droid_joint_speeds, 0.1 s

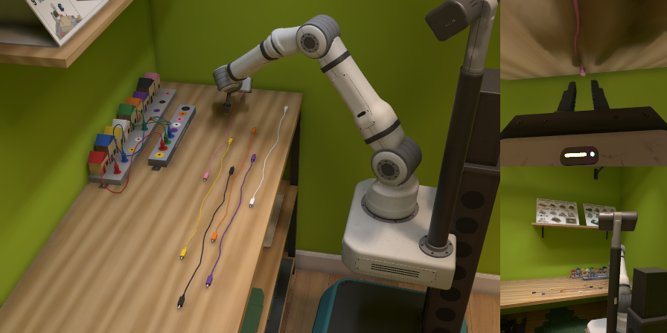R joints 17 35 95 -72 54 -63, 615 -353 46, 5 -82 -57, 100 7 0, 25. Torso joints 356. Base. Camera 44 1519 1080, 23 -79 -57, -96 -27 -1

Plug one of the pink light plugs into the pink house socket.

[0.00, 0.00, 0.00, 0.00, 0.00, 0.00, 0.77, 0.000, 0.000, 0.000, 0.00]
